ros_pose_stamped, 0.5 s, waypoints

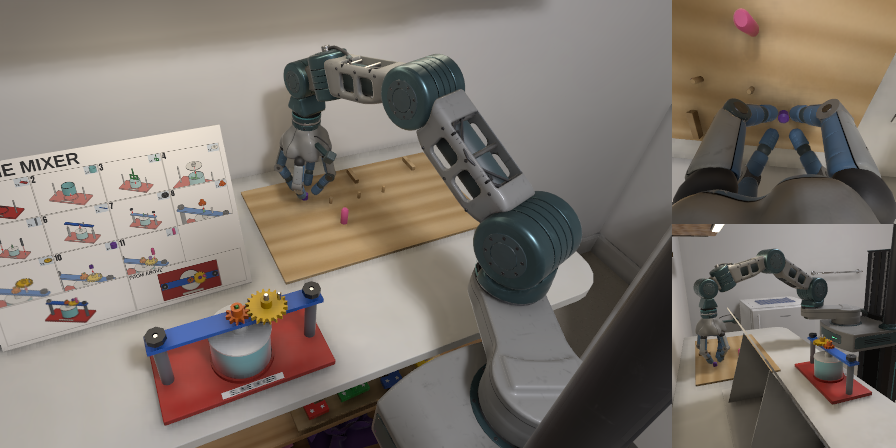R 698 82 45, 0 0 -100, 60 80 0, 29, tips 0 -25 158, 24 0 158, 0 24 157, -24 0 158. Base. Camera -136 425 736, 66 -34 -66, -41 -91 6
pose: {position: {x: 0.6977, y: 0.0822, z: 0.0453}, orientation: {x: -0.318, y: -0.948, z: 0.000, w: 0.001}}
gripper: {position: 0.0294}
thumb: {thumb_x: 0.0000, thumb_y: -0.0246, thumb_z: 0.1578}
index: {index_x: 0.0236, index_y: 0.0000, index_z: 0.1575}
middle: {middle_x: 0.0000, middle_y: 0.0239, middle_z: 0.1573}
ring: {ring_x: -0.0239, ring_y: 0.0000, ring_z: 0.1577}
base: {forward: 0.0000, left: 0.0000, turn_left: 0.000}

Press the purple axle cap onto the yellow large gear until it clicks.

pose: {position: {x: 0.6981, y: 0.0826, z: 0.0291}, orientation: {x: -0.319, y: -0.948, z: 0.000, w: 0.001}}
gripper: {position: 0.0293}
thumb: {thumb_x: 0.0000, thumb_y: -0.0245, thumb_z: 0.1578}
index: {index_x: 0.0239, index_y: 0.0000, index_z: 0.1577}
middle: {middle_x: 0.0000, middle_y: 0.0242, middle_z: 0.1574}
ring: {ring_x: -0.0242, ring_y: 0.0000, ring_z: 0.1576}
base: {forward: 0.0000, left: 0.0001, turn_left: 0.000}
